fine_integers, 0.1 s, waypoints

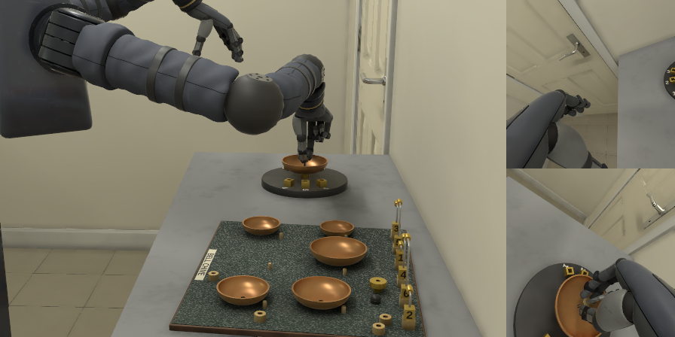R 560 -172 69, 0 0 -100, 65 76 0, 7, tips 15 35 124, 24 57 125, 6 59 125, -10 42 58, -22 41 52. L 484 105 247, 0 0 -100, -100 0 0, 96, tips 15 12 123, 21 -106 124, 4 -106 125, -13 -107 122, -28 -104 102. Base. Camera -248 -1460 491, 45 85 -29, 88 -47 0
56039,-17151,6900,-10970,-29430,31,735,1515,3548,12420,2429,5707,12524,647,5859,12487,-1010,4222,5775,-2189,4118,5246,48428,10476,24681,22212,-22194,-14,9600,1508,1198,12309,2108,-10567,12423,400,-10621,12529,-1252,-10688,12155,-2813,-10439,10221,0,0,0

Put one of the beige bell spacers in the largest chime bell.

56057,-17131,5188,-10928,-29492,2,0,1511,4052,12241,2308,5502,12467,626,5553,12370,-1024,4269,5811,-2096,4072,5380,48448,10460,24757,22212,-22197,-5,9600,1508,1198,12309,2108,-10567,12423,400,-10621,12529,-1252,-10688,12155,-2813,-10439,10221,0,0,0
